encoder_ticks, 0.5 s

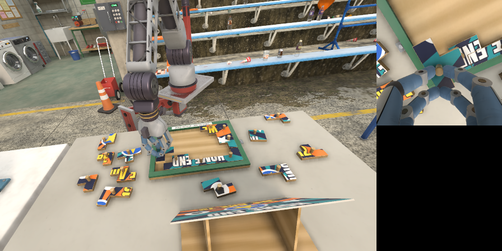R joints 65 35 108 1 38 -79, 508 -481 896, 0 1 -100, 97 24 0, 8, tips 19 -12 146, 18 12 146, -18 6 144, -18 -5 144. Torso joints 414. Base. Camera 872 -768 1335, -48 63 -61, 83 55 -8
2785,2441,3275,2054,2480,1146,8,19,-12,146,18,12,146,-18,6,144,-18,-5,144,414,0,0,2048

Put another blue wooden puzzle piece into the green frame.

2801,2476,3272,2053,2450,1109,0,19,-1,142,18,-3,140,-18,-4,139,-18,4,139,414,0,0,2048
